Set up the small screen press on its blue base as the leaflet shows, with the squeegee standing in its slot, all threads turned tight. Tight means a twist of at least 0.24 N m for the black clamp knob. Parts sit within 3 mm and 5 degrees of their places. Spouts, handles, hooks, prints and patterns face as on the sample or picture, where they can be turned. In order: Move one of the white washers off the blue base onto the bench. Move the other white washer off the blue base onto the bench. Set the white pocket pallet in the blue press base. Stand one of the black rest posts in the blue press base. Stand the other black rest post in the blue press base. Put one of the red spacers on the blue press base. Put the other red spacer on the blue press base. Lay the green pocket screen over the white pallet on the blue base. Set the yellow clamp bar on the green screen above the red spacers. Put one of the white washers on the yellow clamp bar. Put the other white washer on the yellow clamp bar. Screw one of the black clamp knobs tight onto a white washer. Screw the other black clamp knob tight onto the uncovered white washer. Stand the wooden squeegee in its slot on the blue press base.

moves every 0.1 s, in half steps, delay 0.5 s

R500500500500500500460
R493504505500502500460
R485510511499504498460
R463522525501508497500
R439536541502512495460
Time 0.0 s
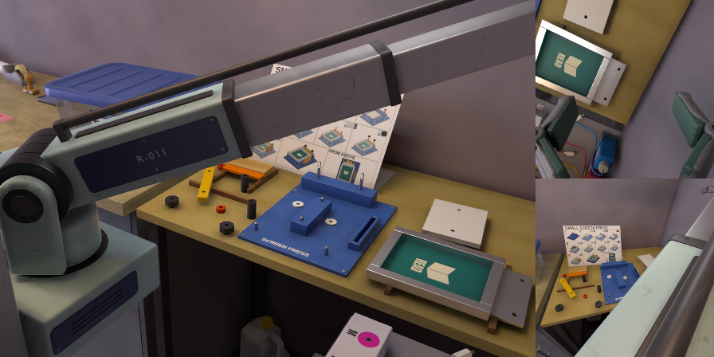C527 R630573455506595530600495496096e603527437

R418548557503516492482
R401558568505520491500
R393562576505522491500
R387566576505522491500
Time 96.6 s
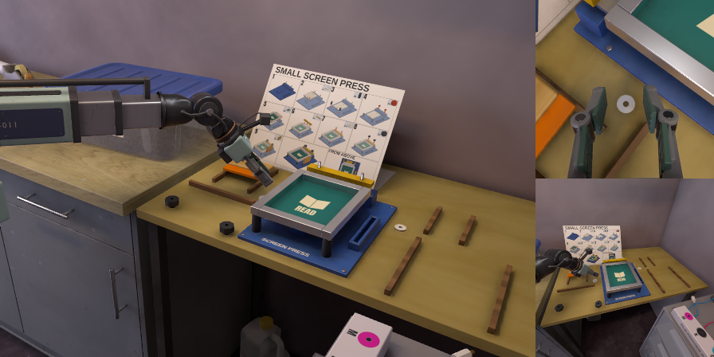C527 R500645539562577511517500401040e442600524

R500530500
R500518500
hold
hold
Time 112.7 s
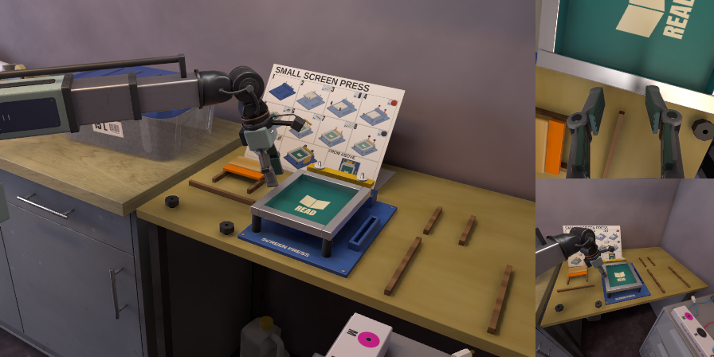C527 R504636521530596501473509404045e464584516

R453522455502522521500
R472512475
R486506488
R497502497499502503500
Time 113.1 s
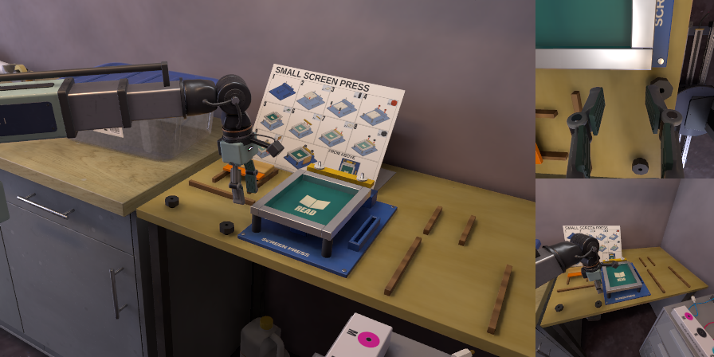C527 R486641504509600499448504415045e457586500

hold
R500500500
hold
R500502500
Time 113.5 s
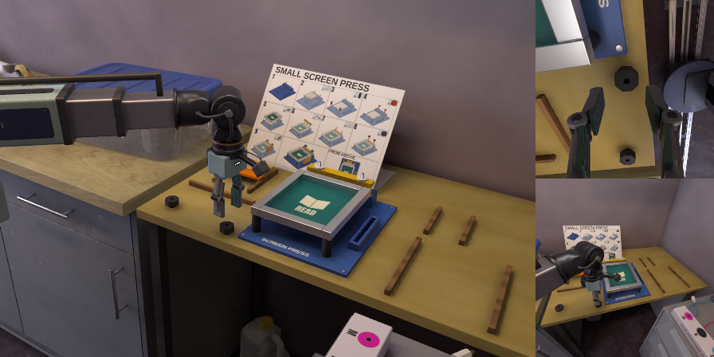C527 R480644498500600500440500420045e455588495

R500510500
R500520500
R500536500
R500548500
R500552500
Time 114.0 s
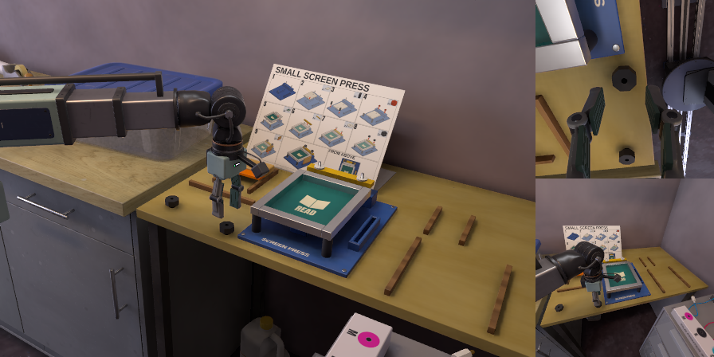C527 R480644498500600500439499421045e455588495

R500546500
R500538500
R500530500
R500520500
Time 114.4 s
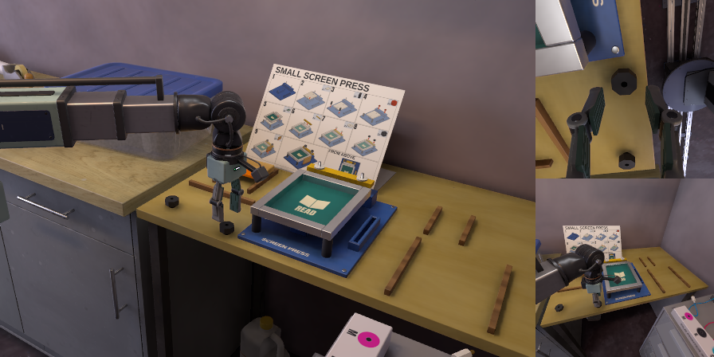C527 R480648498499600500439499421045e455592495

hold
hold
R500500500500500500460
R500500500500500500460
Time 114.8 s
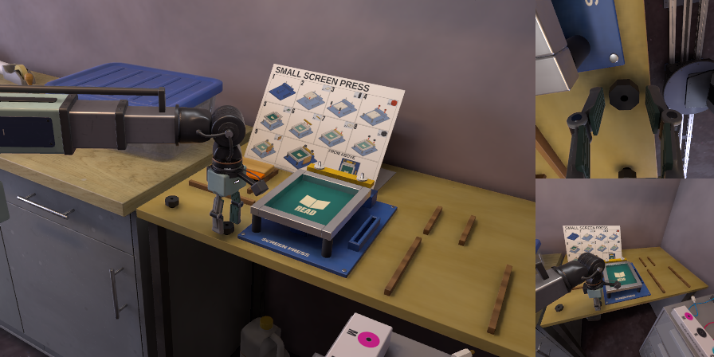C527 R480655498499600500439499421045e456597495

R500500500500500500460
R500500500500500500466
hold
hold
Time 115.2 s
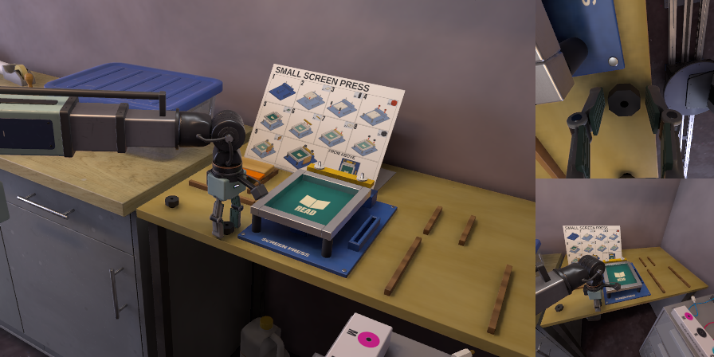C527 R480656498500600500439499421045e455598495

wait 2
R501488502
R503474501500498500500
R509446505500496500500
R522424510500494500500
R544408521500490500500
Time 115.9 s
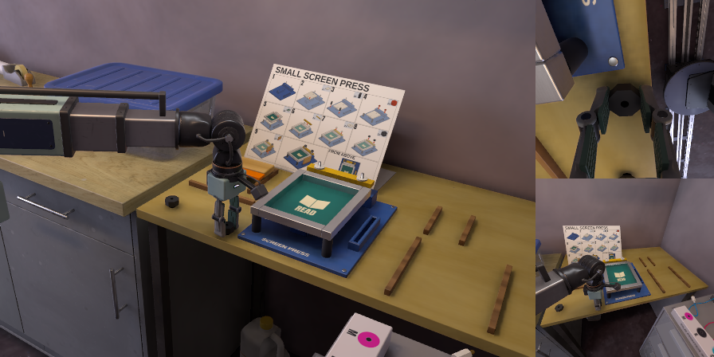C527 R480656498500600500439499421031e455598495

R568406532500484500500
R590420544500478500500
R609438552500472500500
R619462556500470500500
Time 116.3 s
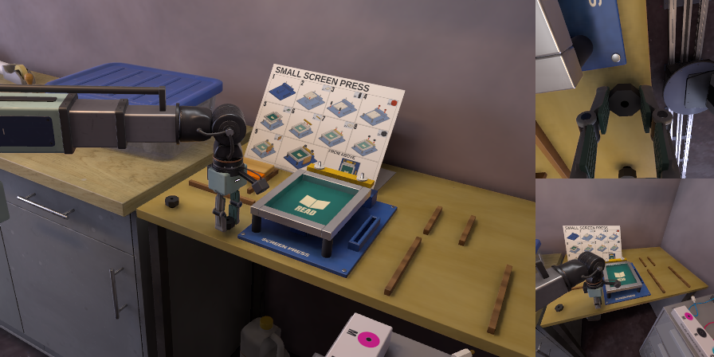C527 R481650499500600500440499420031e457593496

R627476559500468500500
R628486561502468499500
R631490562502468499500
R630494560502468499500
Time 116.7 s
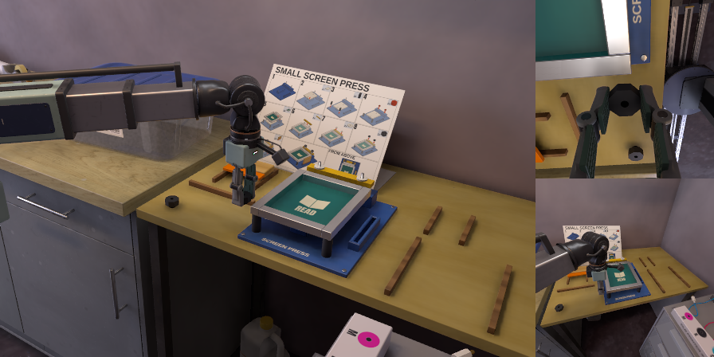C527 R493637505500600499449499414031e469582501

R628494561500468500500
R629496563500468500500
R629494563499468498500
R630494560501468497500
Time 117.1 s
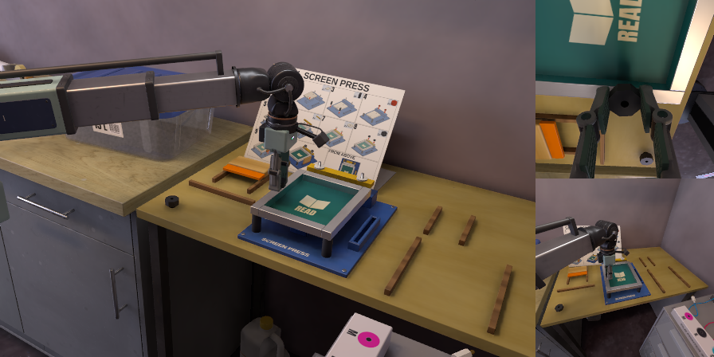C527 R513633514499600500465500406031e489579510

R627494559502468499500
R620494558502470499500
R609494552500472500500
R584496540500478500500
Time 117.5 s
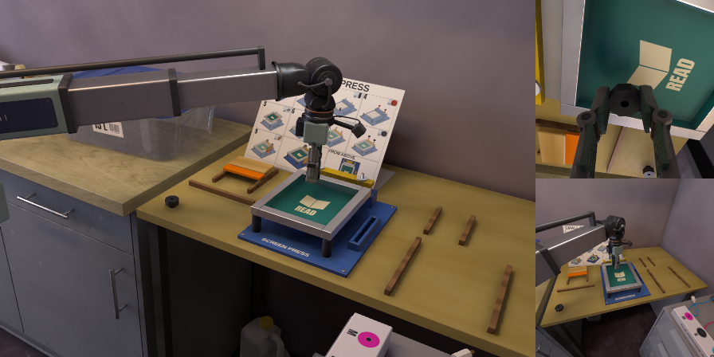C527 R534632524499600500482499402031e510578519

R559496527500484500500
R533498516
hold
hold
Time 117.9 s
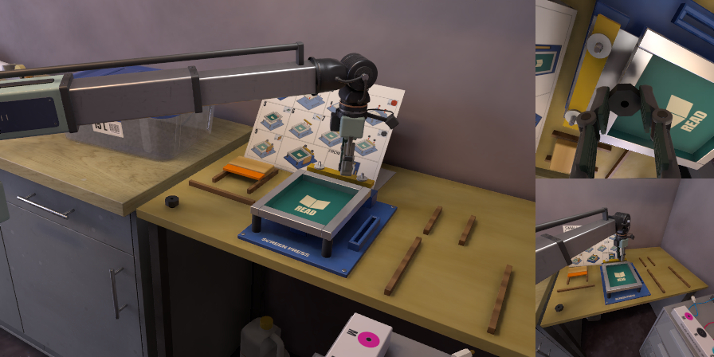C527 R553632533500600500498500400031e529577527

hold
hold
R502506499
R502512499499500498500
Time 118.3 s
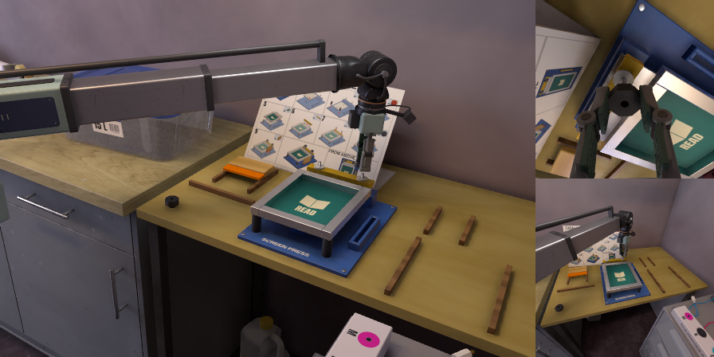C527 R560631536499600500505500400031e536576531

R502520499
R500524500
R500524500
R500522500
R500516500
R500510500
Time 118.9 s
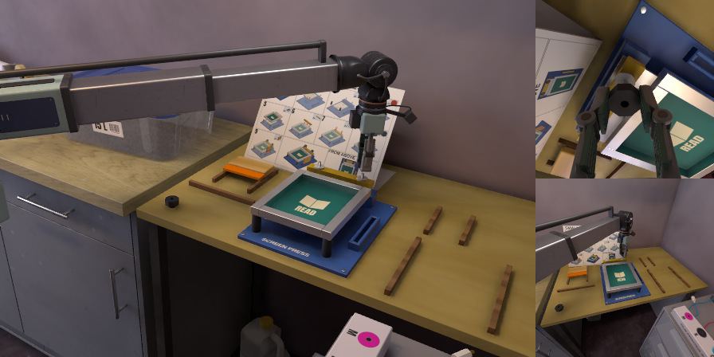C527 R561632536500600500505500400031e537577531

hold
hold
R502504499500524500500
R502504499500552500500
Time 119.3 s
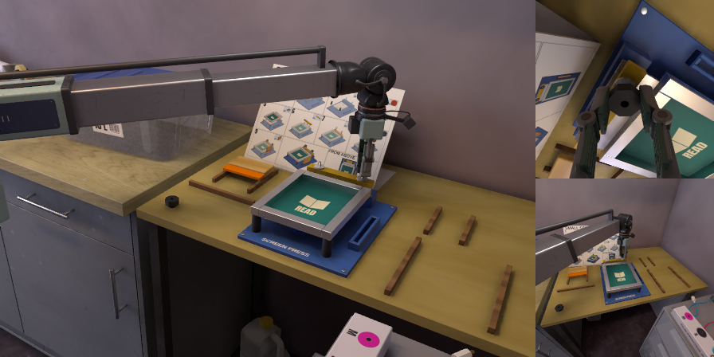C527 R561636536500600500505500400031e536581531

R502504499500588500500
R502504499500616500500
R502504499500634500500
R502504499500642500500
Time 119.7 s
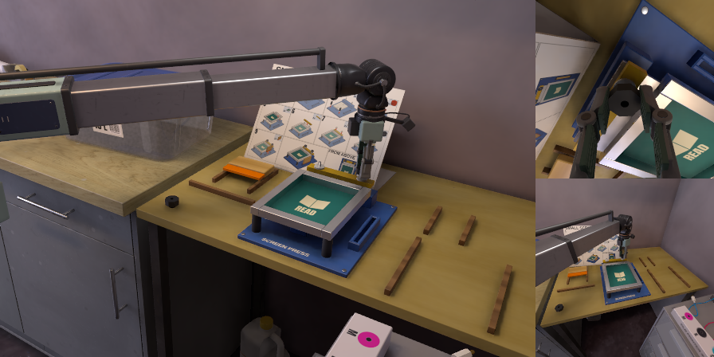C527 R561636536500600500505500400031e536581531

R502504499500646500500
R502504499500646500500
R502504499500646500500
R502504499500646500500
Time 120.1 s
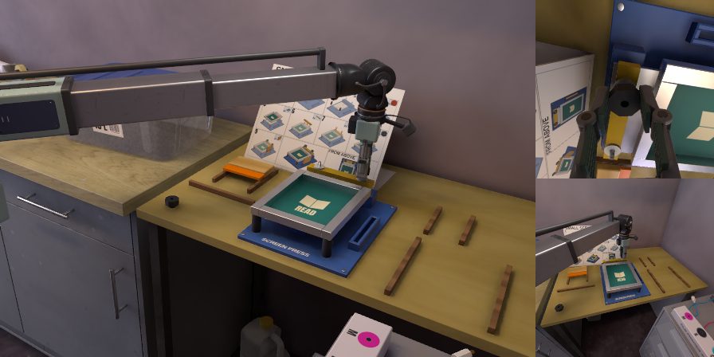C527 R561636536500600500461500408031e536581531

R502504499500648500500
R502504499500648500500
R502504499500648500500
R502504499500646500500
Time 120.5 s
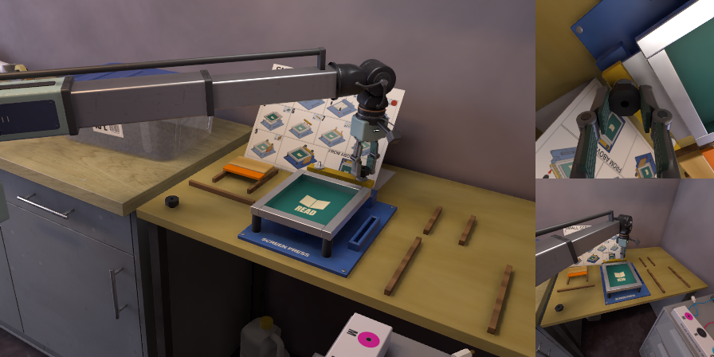C527 R561636536500600500404500471031e536581531

R502504499499646498500
R502504499499646498500
R502504499500648500500
R502504499500648500500
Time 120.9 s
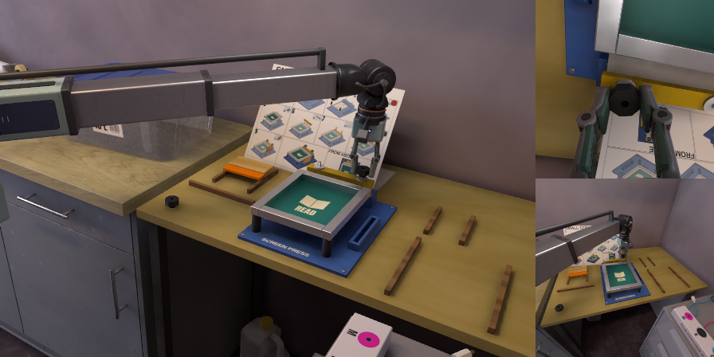C527 R560636536500600500412500547031e536581531

R502504499500648500500
R502504499499648498500
R502504499499646498500
R502504499500646500500
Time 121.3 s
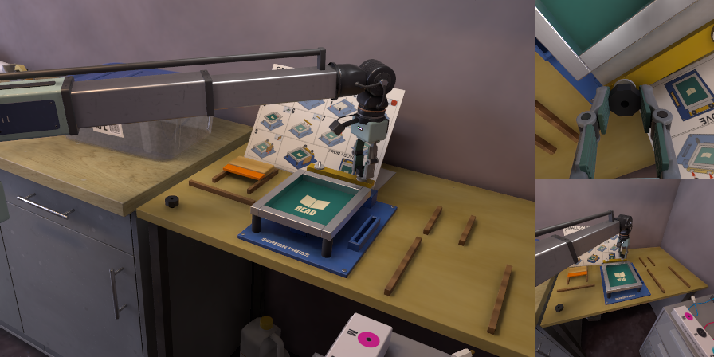C527 R560636536500600500471500596031e536581531

R502504499500646500500
R502504499500648500500
R502504499500648500500
R502504499500648500500
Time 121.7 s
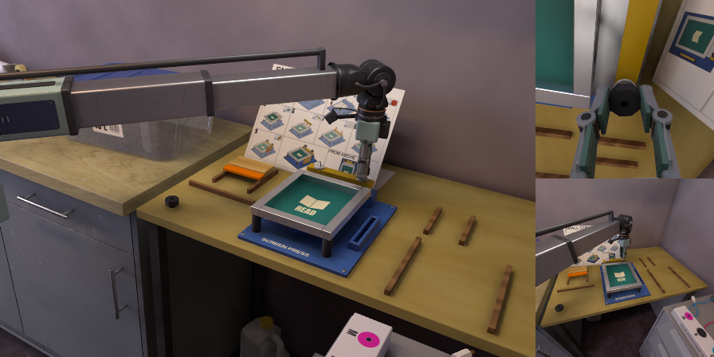C527 R560636537500600500547500588031e536581531

R502506499500646500500
R502506499500646500500
R502506499500646500500
R502506499500644500500
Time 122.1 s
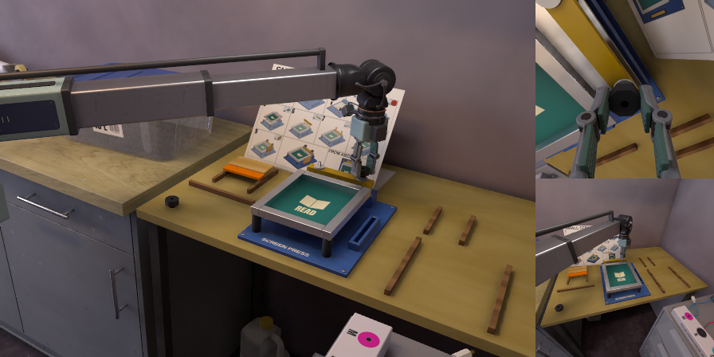C527 R561636537500600500596500529031e536581531

R502506499500628500500
R502504499500606500500
R502504499500570500500
hold
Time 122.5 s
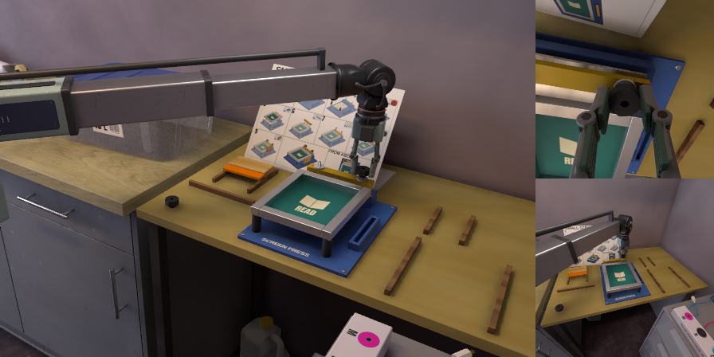C527 R561636537500600500588500453031e536581531

hold
hold
hold
hold
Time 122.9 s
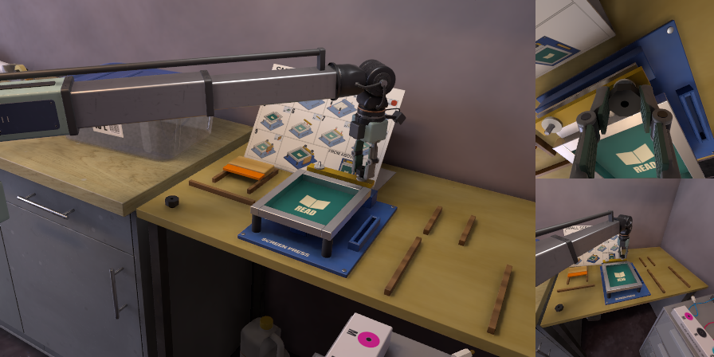C527 R561636536500600500545500411031e536581531

R502504499500500500512
hold
hold
hold
hold
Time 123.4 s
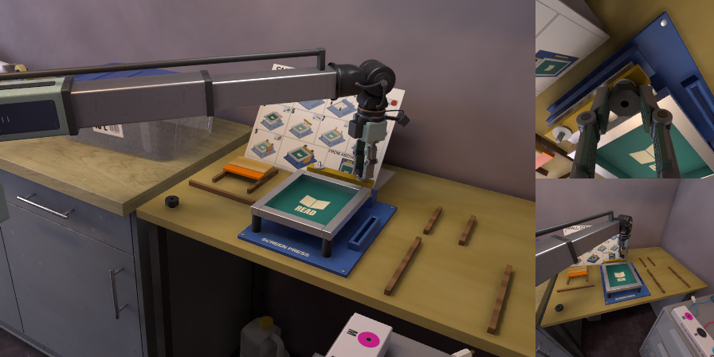C527 R561636536500600500540500408031e536581531

R498500501
R500500500500488500500
R498500501500466500500
R500500500500432500500
R500500500500400500500
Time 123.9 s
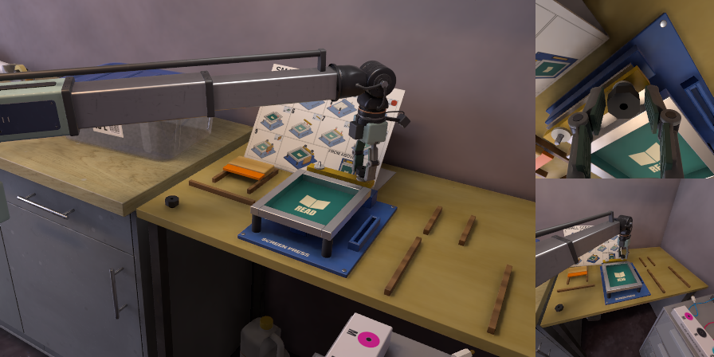C527 R561637536500600500540500408043e536581531

R500500500500376500500
R500500500500364500500
R500500500500358500500
R500500500500356500500
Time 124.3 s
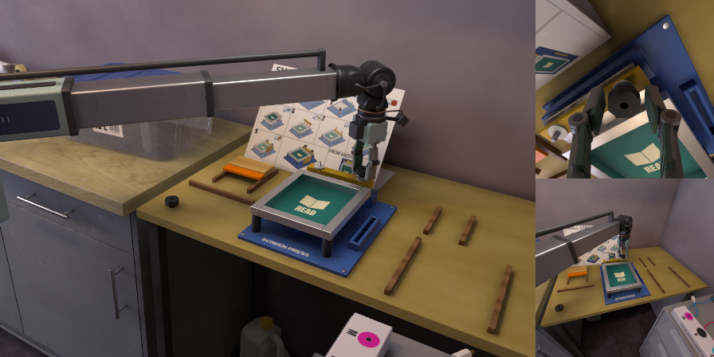C527 R561637536500600500552500415043e536581531

R500500500500356500500
R500500500498356501500
R500500500498356501500
R500500500500356500500
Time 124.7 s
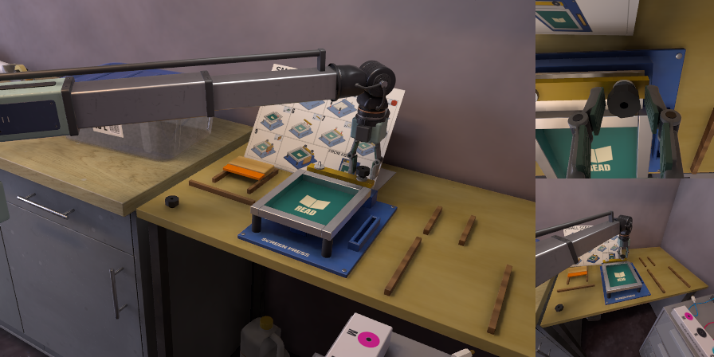C527 R561637536500600500595500468043e536581531

R500502500500356500500
R500500500500354500500
R500500500500354500500
R500500500500354500500
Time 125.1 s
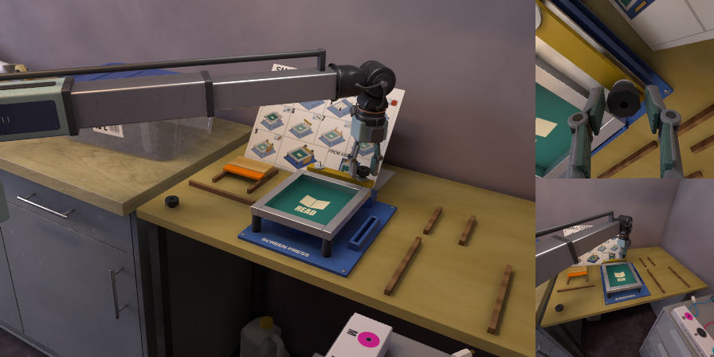C527 R561637536500600500590500543043e536581531

R500500500500356500500
R500500500500356500500
R500500500500356500500
R500500500500356500500
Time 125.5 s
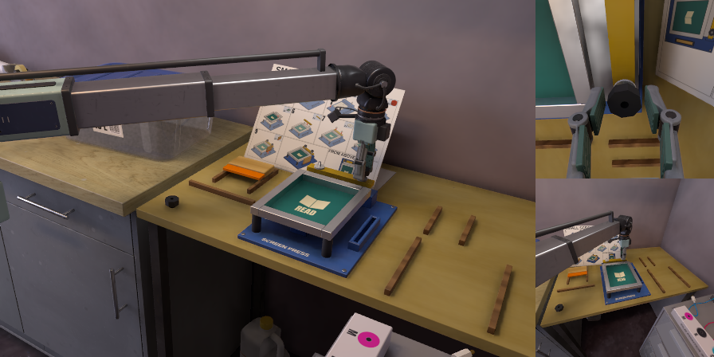C527 R561637536500600500533500594043e536581531

R500500500500356500500
R500500500500356500500
R500500500500356500500
R500500500500356500500
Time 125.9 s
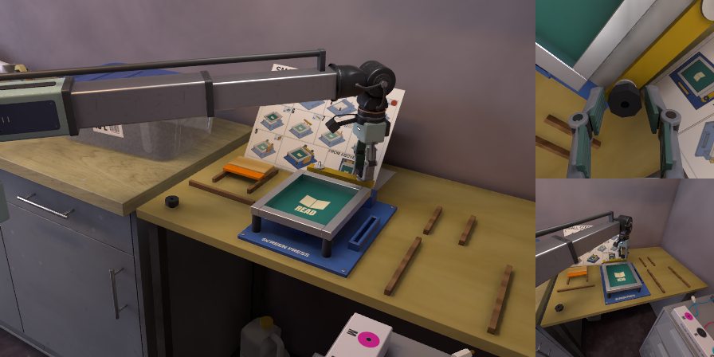C527 R561637536500600500457500590043e536581531

R500500500500356500500
R500500500500356500500
R500500500499356498500
R500500500499354498500
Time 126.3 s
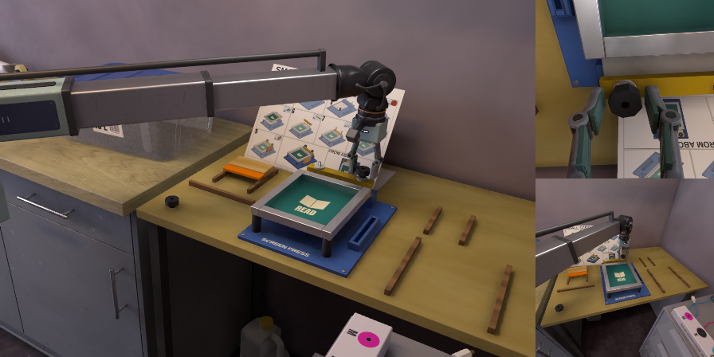C527 R561637536500600500406500534043e536581530

R500500500499366498500
R500500500500384500500
R500500500500416500500
R500500500500450500500
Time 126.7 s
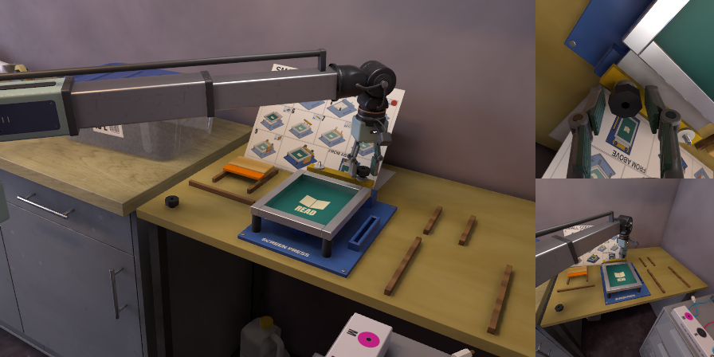C527 R561637536500600500409500459043e537581531

hold
hold
R500500500500498500460
R500500500500500500460
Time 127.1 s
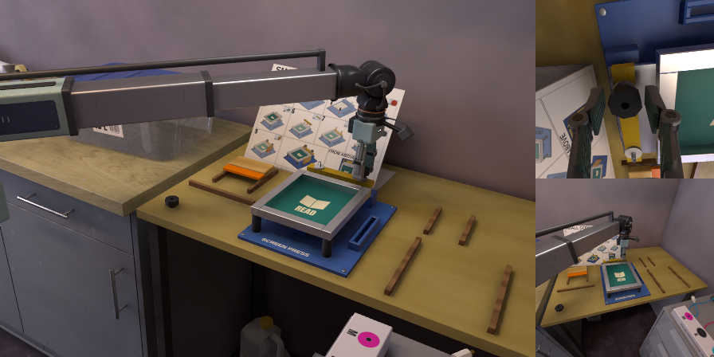C527 R561637536500600500453500412043e536581531

R500500500500500500460
hold
R500500500500500500468
hold
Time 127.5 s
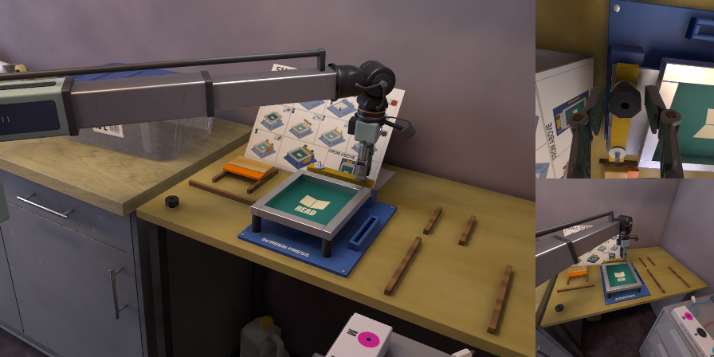C527 R561637536500600500463500407043e536581531

R500500500500512500500
R500500500500536500500
R500500500500568500500
R500502500500600500500
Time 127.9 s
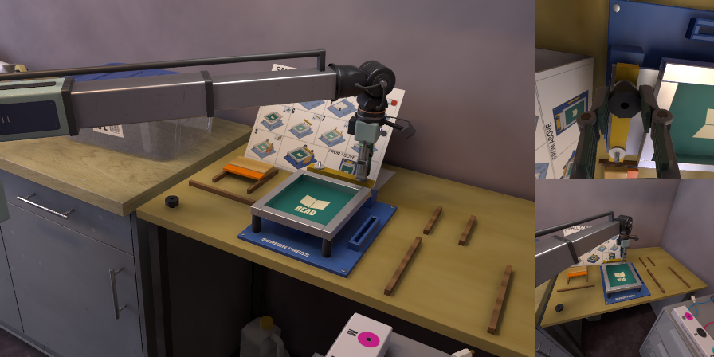C527 R561637536500600500463500407031e536581531

R500502500500624500500
R500502500500636500500
R500502500500642500500
R500502500500644500500
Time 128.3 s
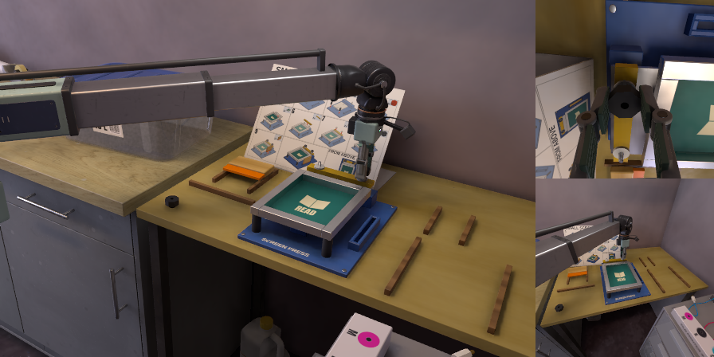C527 R561637536500600500449500414031e536581531

R500502500500644500500
R500502500500644500500
R500502500500644500500
R501502502500644500500
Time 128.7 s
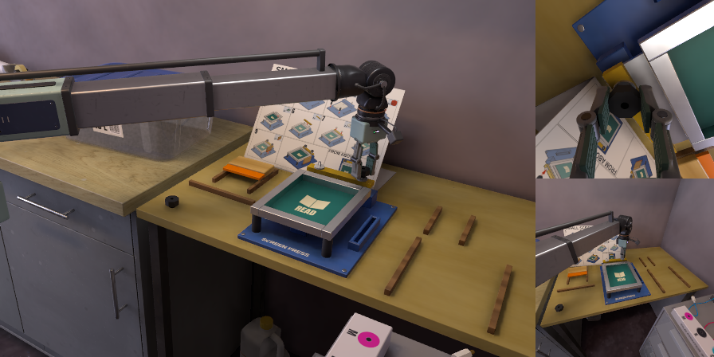C527 R561637536500600500410500457031e536581531

R501502502500646500500
R501502502500646500500
R503502501502646499500
R502502499502644499500
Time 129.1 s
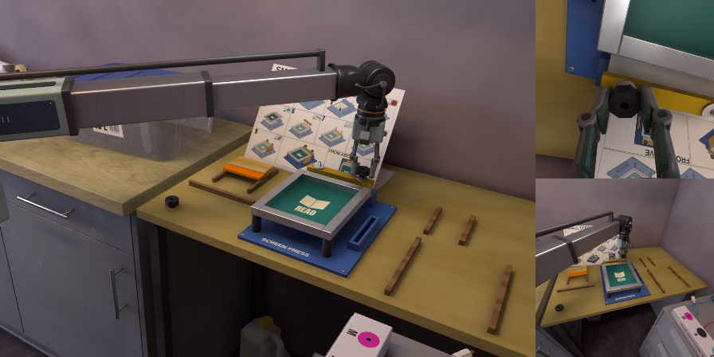C527 R560637536500600500409500541031e536581531

R502502499500644500500
R502502499500644500500
R502502499499644498500
R502502499499644498500
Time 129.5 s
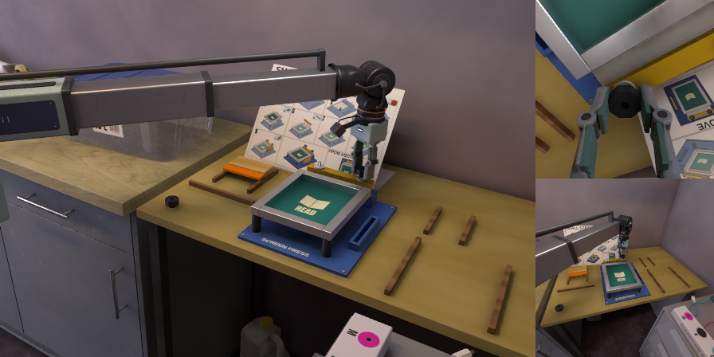C527 R560637536500600500456500590031e536581531

R502502499499644498500
R502502499499646498500
R502502499499646498500
R502502499499646498500
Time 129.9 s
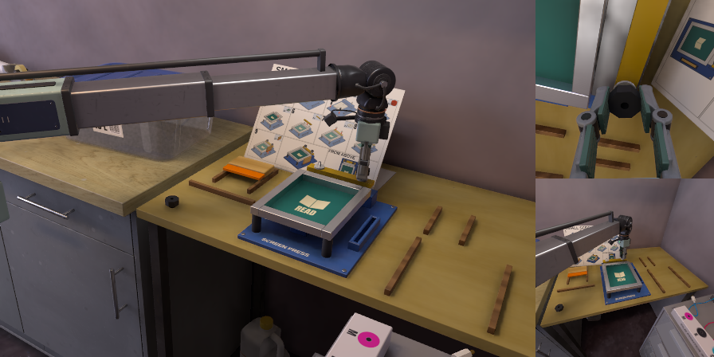C527 R560637537500600500541500591031e536582531

R502502499499644498500
R502502499499644498500
R502502499499644498500
R502502499500644500500
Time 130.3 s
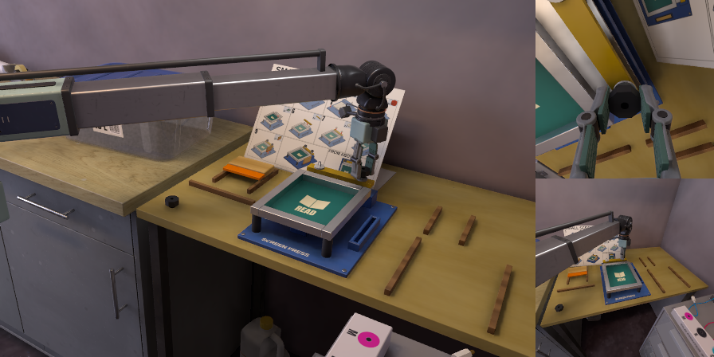C527 R560637537500600500589500545031e536582531

R502502499500634500500
R500502500500616500500
R500502500500586500500
hold
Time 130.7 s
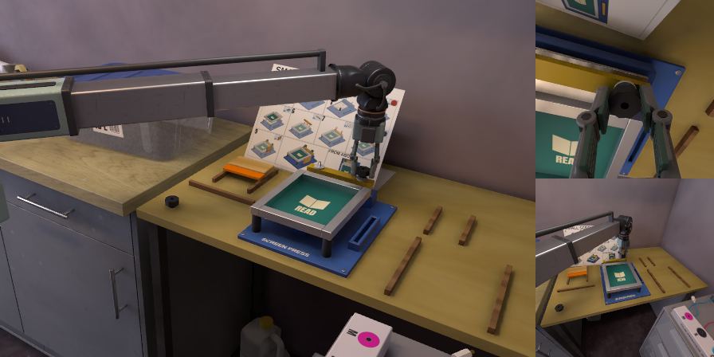C527 R561637537500600500592500460031e536582531

R500502500498524501500
hold
hold
hold
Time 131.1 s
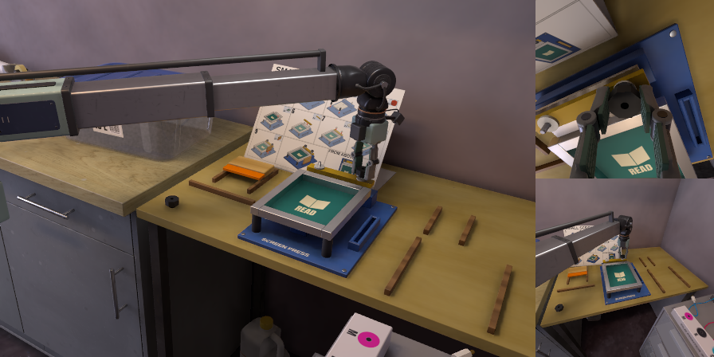C527 R561637537500600500548500412031e536582530

hold
R500502500498500501512
hold
hold
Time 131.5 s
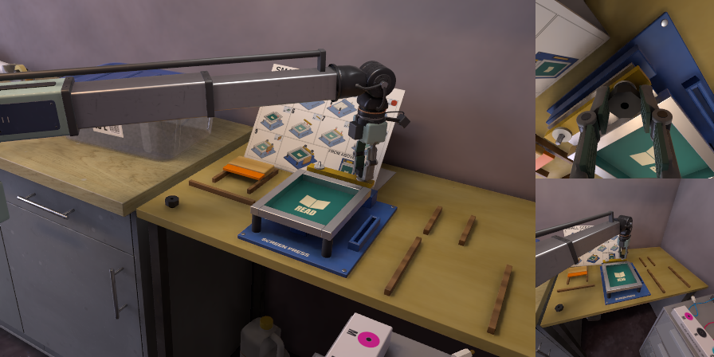C527 R561637537500600500539500408031e536582531

hold
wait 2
R500498500500486500500
R500500500500464500500
R500500500500432500500
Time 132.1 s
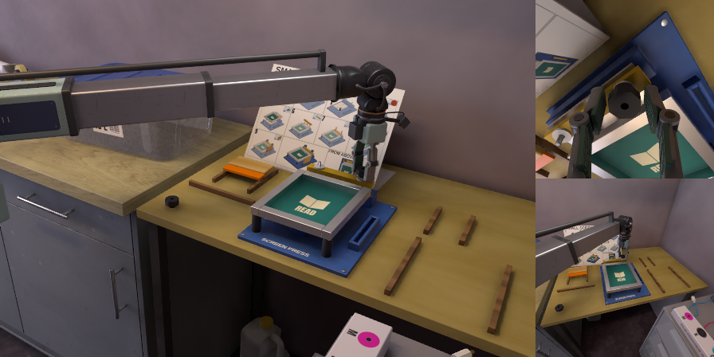C527 R561637537500600500539500408043e536582531

R500500500500400500500
R500500500500376500500
R500500500500362500500
R500500500500358500500
R500500500500356500500
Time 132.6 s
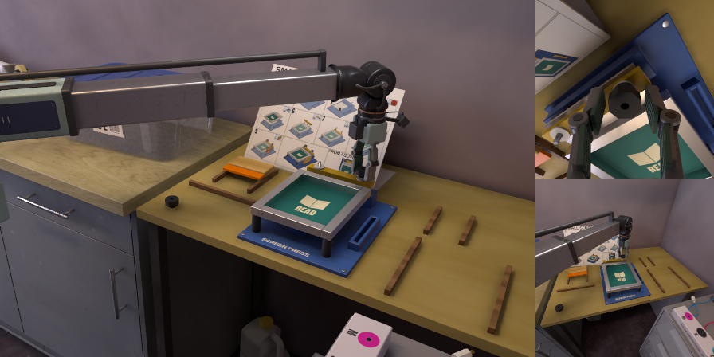C527 R561637537500600500544500410043e537582531

R500500500500356500500
R500500500500356500500
R500500500500356500500
R500500500500356500500
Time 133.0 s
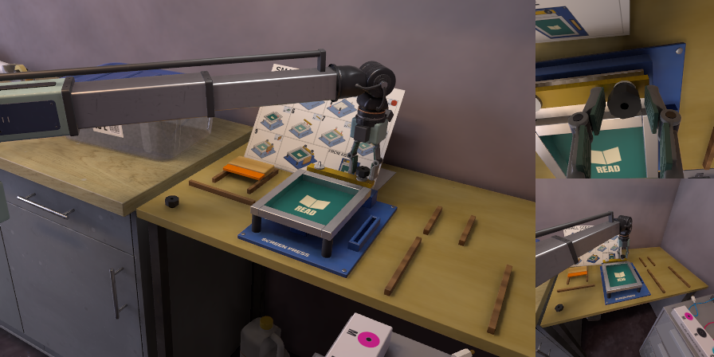C527 R561637537500600499591500459043e536582531

R500500500501356502500
R500500500500356500500
R499500498500356500500
R499500498500356500500
